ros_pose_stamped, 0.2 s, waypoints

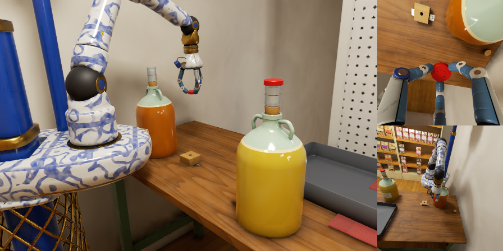R 427 285 1005, 1 1 -100, -21 98 1, 37, tips 0 -24 146, 24 14 146, -24 14 146. Base. Camera 205 -844 1208, 16 94 -30, 98 -19 -5
pose: {position: {x: 0.4271, y: 0.2845, z: 1.0050}, orientation: {x: -0.107, y: 0.994, z: 0.004, w: 0.005}}
gripper: {position: 0.0366}
thumb: {thumb_x: 0.0000, thumb_y: -0.0240, thumb_z: 0.1458}
index: {index_x: 0.0236, index_y: 0.0137, index_z: 0.1461}
middle: {middle_x: -0.0238, middle_y: 0.0140, middle_z: 0.1456}
base: {forward: 0.0000, left: 0.0000, turn_left: 0.000}

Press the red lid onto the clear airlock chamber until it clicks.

pose: {position: {x: 0.4028, y: 0.2872, z: 1.0542}, orientation: {x: -0.102, y: 0.995, z: 0.003, w: 0.002}}
gripper: {position: 0.0222}
thumb: {thumb_x: 0.0000, thumb_y: -0.0145, thumb_z: 0.1420}
index: {index_x: 0.0105, index_y: 0.0063, index_z: 0.1407}
middle: {middle_x: -0.0113, middle_y: 0.0068, middle_z: 0.1407}
base: {forward: 0.0004, left: 0.0002, turn_left: 0.000}
